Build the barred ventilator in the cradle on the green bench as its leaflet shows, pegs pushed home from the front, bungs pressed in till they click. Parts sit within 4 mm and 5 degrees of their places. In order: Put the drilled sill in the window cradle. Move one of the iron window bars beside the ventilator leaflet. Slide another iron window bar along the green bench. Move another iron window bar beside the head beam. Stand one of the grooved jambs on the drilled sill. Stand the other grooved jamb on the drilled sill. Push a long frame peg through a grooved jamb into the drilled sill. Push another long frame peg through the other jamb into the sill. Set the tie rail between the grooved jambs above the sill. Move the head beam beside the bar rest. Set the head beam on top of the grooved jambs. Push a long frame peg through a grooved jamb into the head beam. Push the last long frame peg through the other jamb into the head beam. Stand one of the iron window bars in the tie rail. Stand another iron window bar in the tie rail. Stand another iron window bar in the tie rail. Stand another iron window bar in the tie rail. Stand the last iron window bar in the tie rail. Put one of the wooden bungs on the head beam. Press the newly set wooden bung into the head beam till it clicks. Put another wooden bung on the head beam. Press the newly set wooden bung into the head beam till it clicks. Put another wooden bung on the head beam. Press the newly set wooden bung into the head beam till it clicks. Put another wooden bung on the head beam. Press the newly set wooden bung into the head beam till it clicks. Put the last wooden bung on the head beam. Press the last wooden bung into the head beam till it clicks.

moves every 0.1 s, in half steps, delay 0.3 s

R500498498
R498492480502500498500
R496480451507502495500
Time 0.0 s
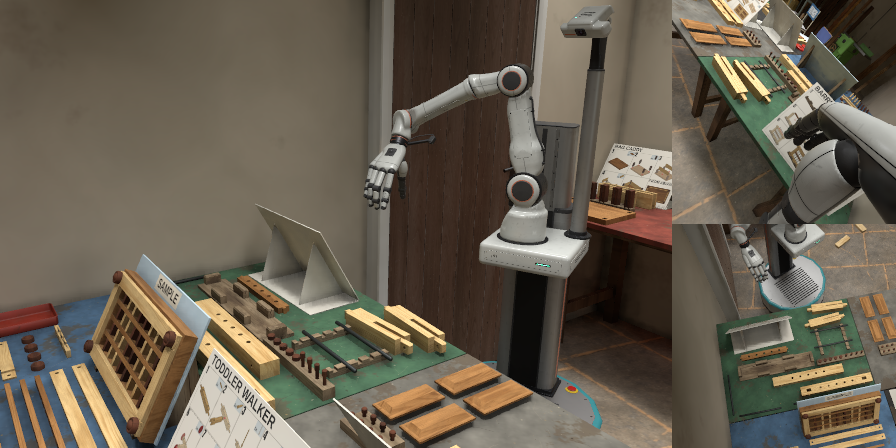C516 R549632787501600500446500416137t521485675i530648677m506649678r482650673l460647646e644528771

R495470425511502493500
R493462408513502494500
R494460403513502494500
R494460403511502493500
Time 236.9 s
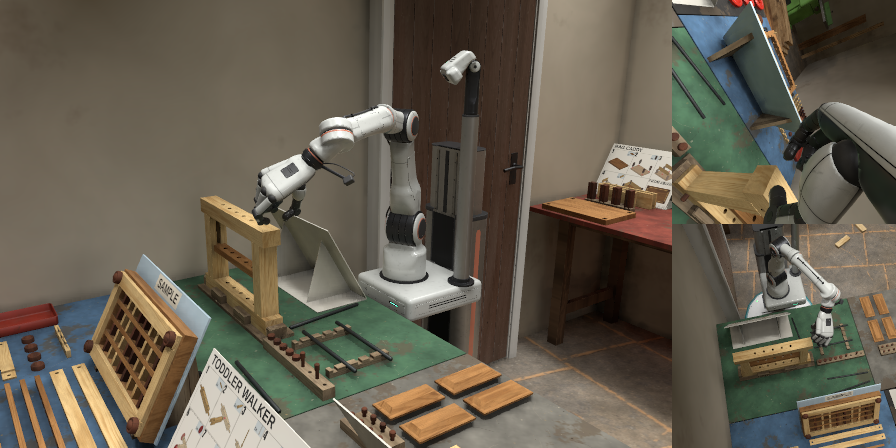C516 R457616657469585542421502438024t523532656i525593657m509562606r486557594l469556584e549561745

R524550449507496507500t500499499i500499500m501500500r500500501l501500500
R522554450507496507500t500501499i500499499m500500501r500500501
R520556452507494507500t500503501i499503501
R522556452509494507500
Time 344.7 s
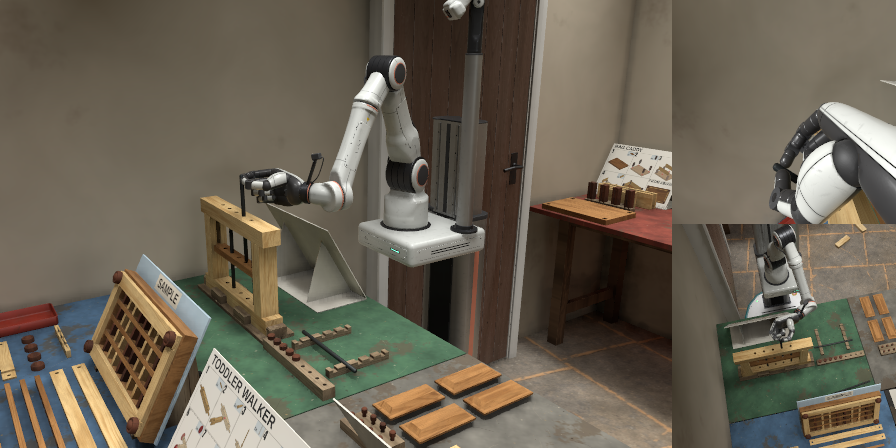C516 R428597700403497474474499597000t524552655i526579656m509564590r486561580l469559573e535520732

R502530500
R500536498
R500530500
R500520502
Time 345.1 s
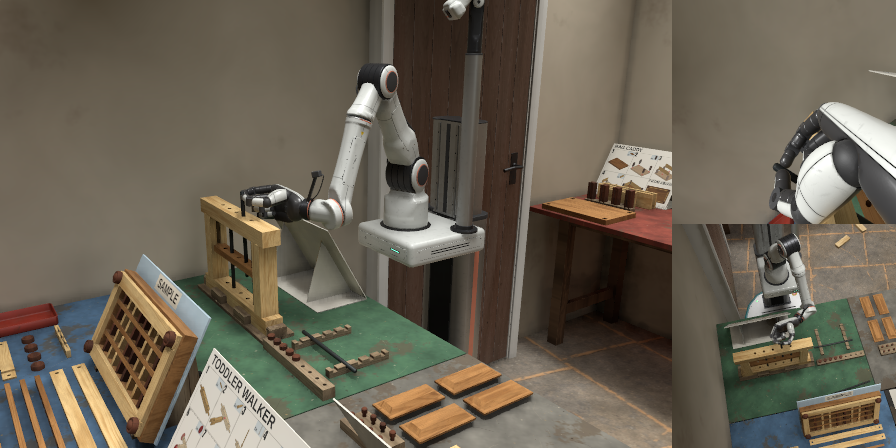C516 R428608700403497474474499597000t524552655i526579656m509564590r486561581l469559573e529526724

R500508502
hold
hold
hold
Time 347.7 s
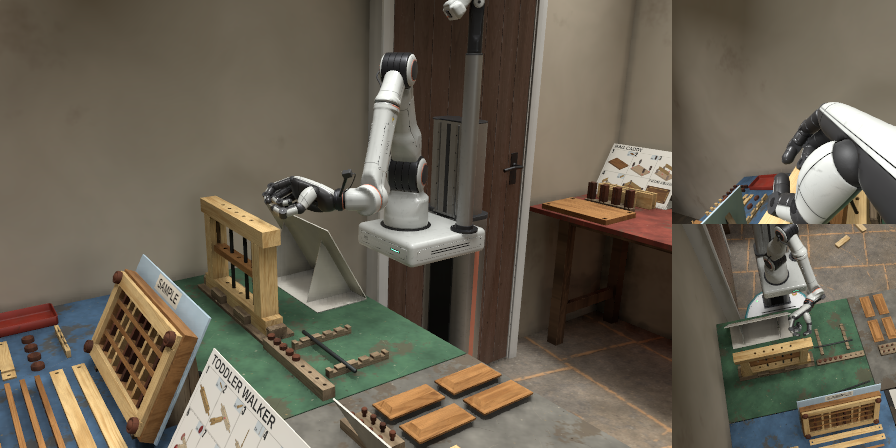C516 R451610676417535456445464575006t524547655i525586656m509562605r486557594l469556585e546518734

R535520462528478487500
R532524466529478489500
R532528468529478489500
R532534472528480489500
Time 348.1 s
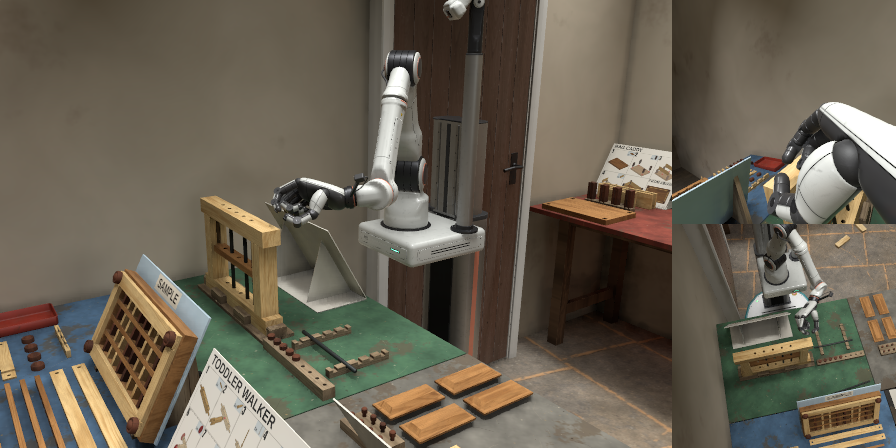C516 R460614666428552454432455558006t524547655i525586656m509562605r486557594l469556585e550516738

R529538473528478489500
R527544477528478489500
R527548479528480489500
R529552479529480489500
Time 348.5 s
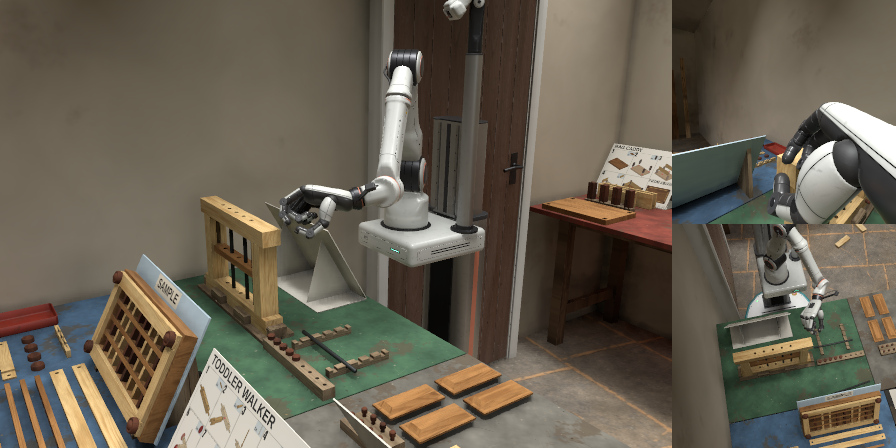C516 R469623658440569459420450533006t524547655i525586656m509562605r486557594l469556585e551516738

R528554481528478489500
R530560484528478487500
R528562485528480487500
R526564487526480487500
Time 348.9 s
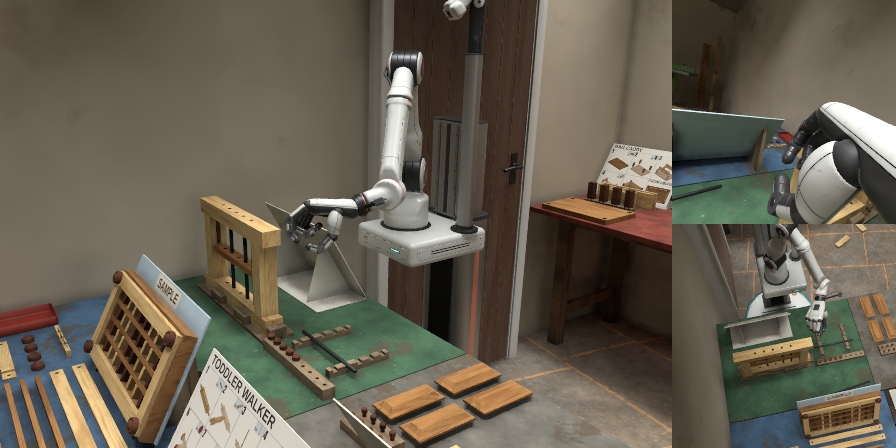C516 R475633653450580466414451512006t524547655i525586656m509562605r486557594l469556585e551517736

R522566489526478487500
R513570494526478485500
R506574499526478485500
R495572507524480485500
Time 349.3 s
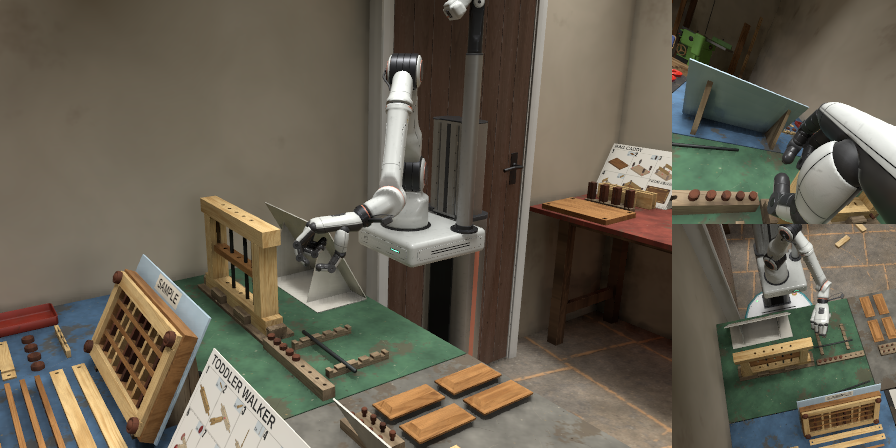C516 R482647650462590478410459488006t524547655i525586656m509562605r486557594l469556585e549519729

R484574514524480483500
R473578523524478483500
R466582530522480485500
R466582534518482486500
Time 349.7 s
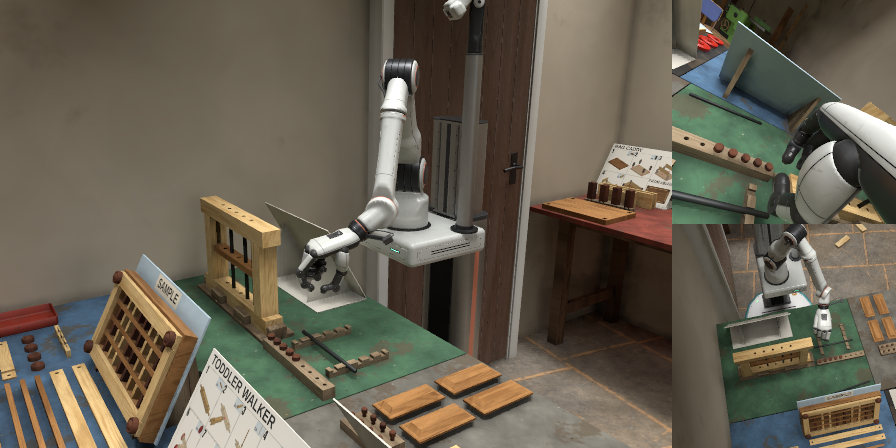C516 R484666650476597494410476464006t524547655i525586656m509562605r486557594l469556585e543524720

R470580535514486486500
R479568528509492491500
R488552519504496497500
R497526510500498498500
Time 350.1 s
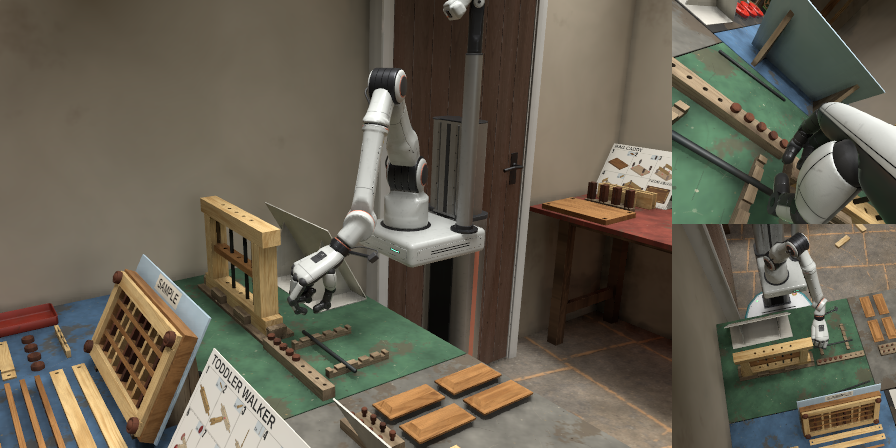C516 R479683656487599507414492449006t524547655i525586656m509562605r486557594l469556585e534529714

R499506506
hold
hold
hold
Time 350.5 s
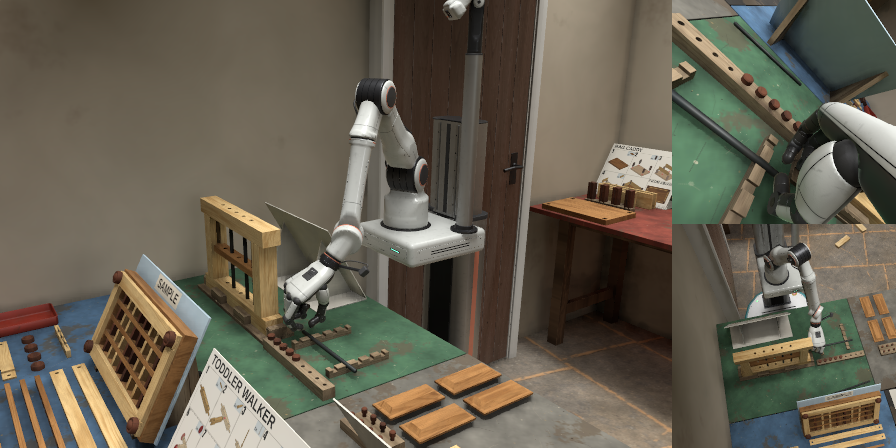C516 R476694660492599512416500445006t524547655i525586656m509562605r486557594l469556585e527535709

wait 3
R500498502
hold
hold
R500500502
R500504504
R498508504498500500500
R498510502496500500500
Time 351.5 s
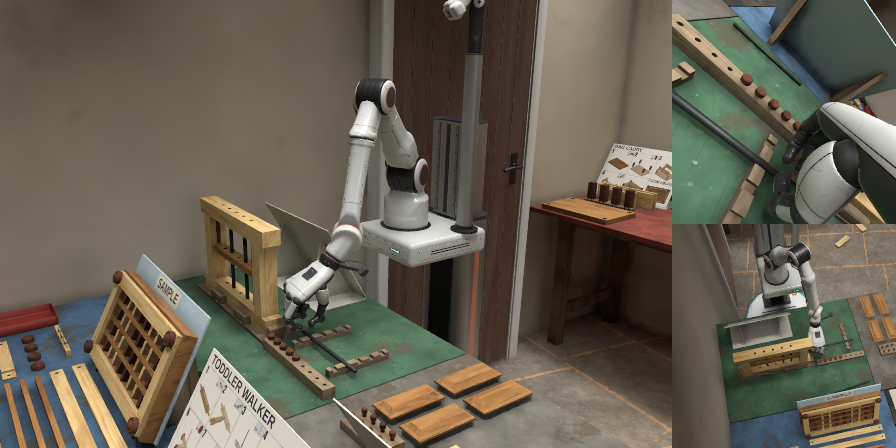C516 R476694660492599511416499445006t524547655i525586656m509562605r486557594l469556585e527535710

R498510502
R498508502
R500508502498500500500
R500508502
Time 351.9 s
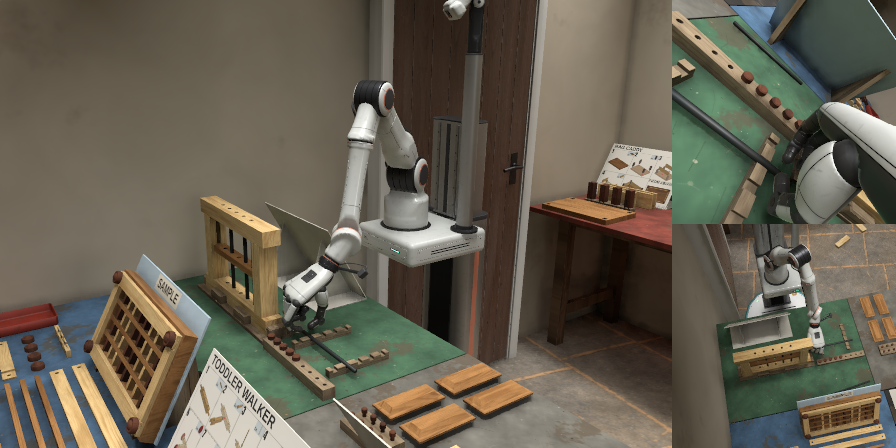C516 R476697660492599510416499445006t524547655i525586656m509562605r486557594l469556585e526536709

R500506504
R500504502
R500504502
R502506502
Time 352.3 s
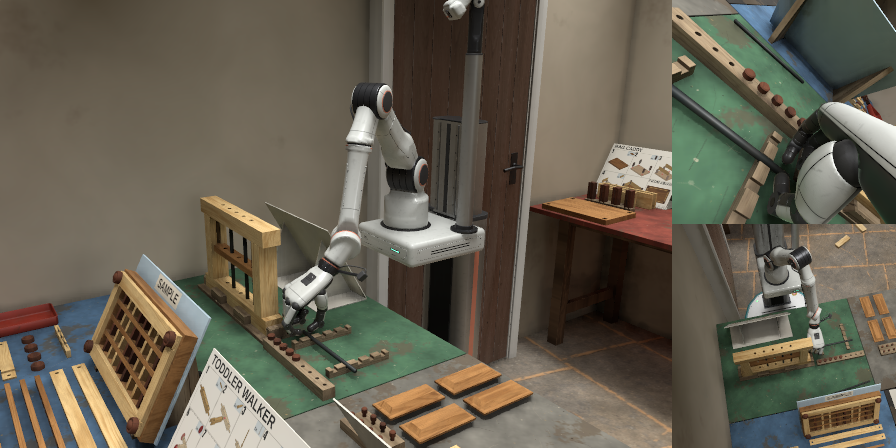C516 R475699660492599509416498445006t524547655i525586656m509562605r486557594l469556585e525538707

R502504502
hold
hold
hold
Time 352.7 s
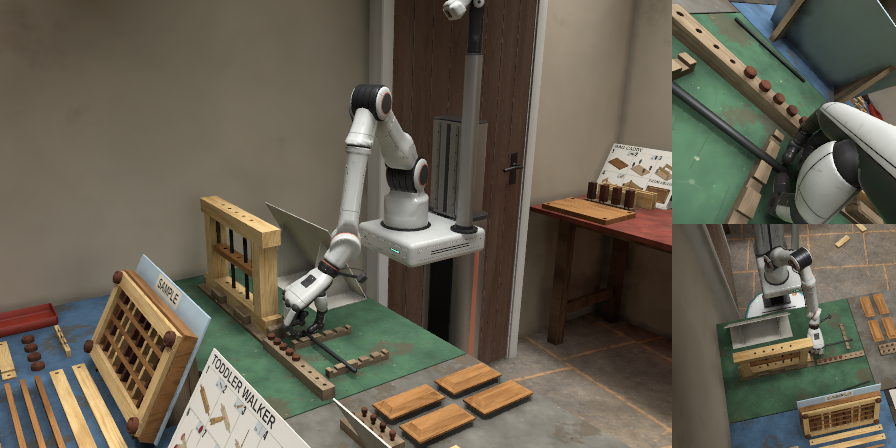C516 R475700660492599509416498445006t524547655i525586656m509562605r486557594l469556585e524539706

R500500502t500505500i501495500
R500502502
Rt500499500i500495500
Ri500495500
R500498502i500495500
Ri501495500
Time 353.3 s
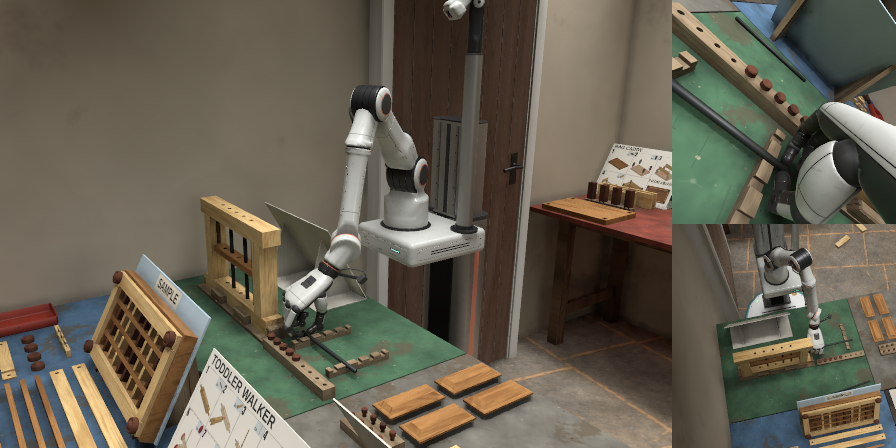C516 R475701660492599509416498445001t524550655i526582657m509562605r486557594l469556585e524539706

Rt500503499i500499499
Rt501507498i501497497m500500497r500500497l501500497
Rt501510497i501494496m500500495r500500496
Rt501508497i501493496r500500496l501501496
Rt500508497i501492496m500500495r500500496l501501496
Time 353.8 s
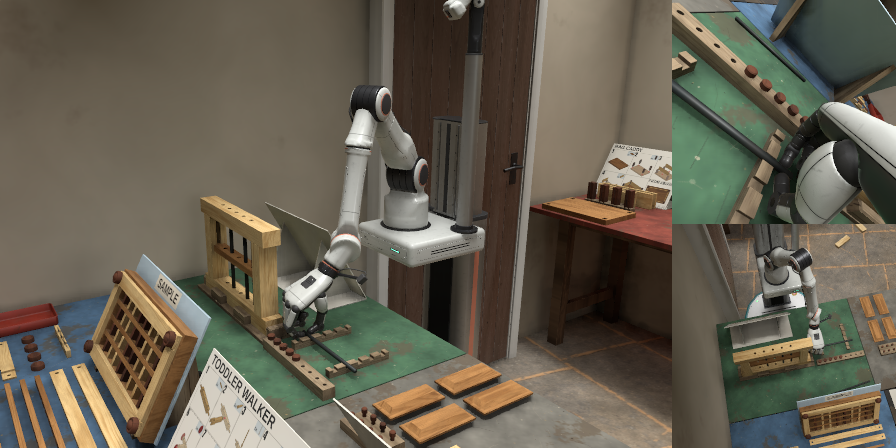C516 R475701660492599509416498445002t524547655i526578657m509562605r486557594l469556585e524540706

Rt501508497m500500496r500500496
Rm500500496r500501496l500501497
Rm500500496r500501496l500501497
R500492502m500500496r500501496l500501497
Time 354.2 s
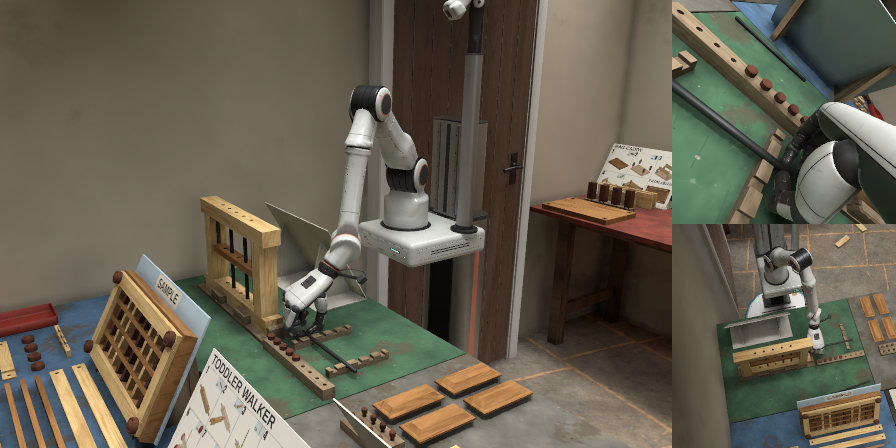C516 R475701660492599509416498445000t524550654i526578656m509562599r486557589l470557580e524540706

R502466498507500505500m500500496r500501496l500501497
R504436497515498510500m500501496l500501497
R509420489516498514500r499502498
R512414483518498516500
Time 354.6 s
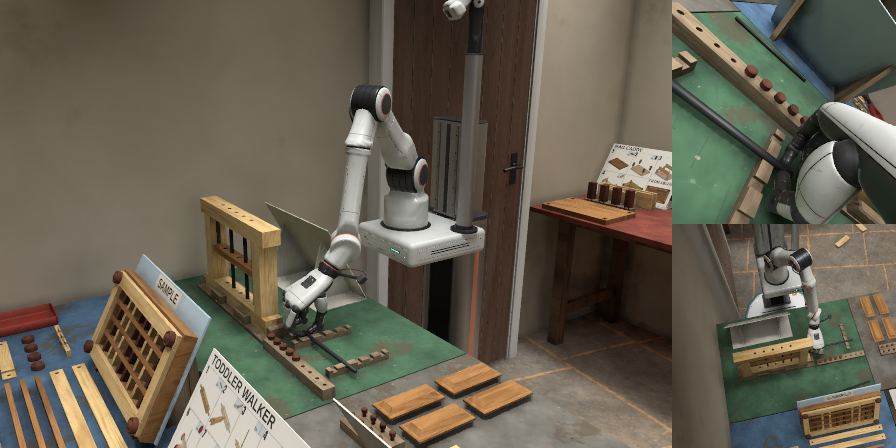C516 R475700660492599509416498445000t524550655i526578656m510562593r486558584l470558576e524539706

R519406474522498519500
R524404469524498519500m500501499r500502499
R531402461524496521500
R536406454523492523500
